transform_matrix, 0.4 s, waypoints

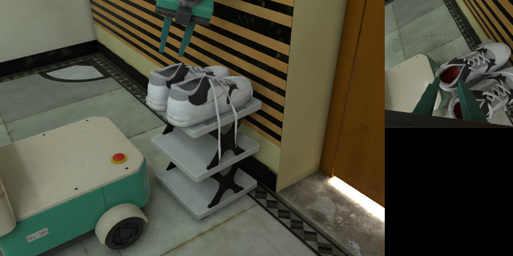R 248 -128 513, -3 48 -88, 83 -48 -30, 40. Camera -215 -977 885, 43 72 -54, 84 -54 -5
matrix: 0.563 0.826 -0.034 0.248 0.734 -0.480 0.480 -0.128 0.380 -0.295 -0.877 0.513; gripper: 0.040

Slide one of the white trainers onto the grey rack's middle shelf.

matrix: 0.846 0.489 0.215 0.234 0.350 -0.811 0.469 -0.102 0.403 -0.321 -0.857 0.510
